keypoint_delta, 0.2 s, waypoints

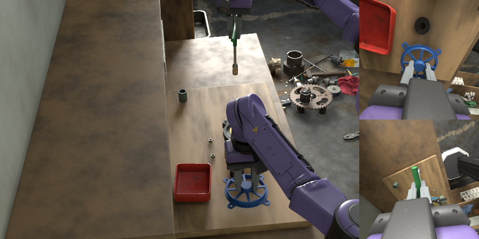R 106 766 1364, 0 100 0, 98 0 -18, 11. L 93 903 883, 0 100 -1, 100 0 5, 29. Base. Camera 982, -5 62 78, 100 7 0

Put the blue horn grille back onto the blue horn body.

R501501501511499497489499501 L510450589472500500528500504 B500500500
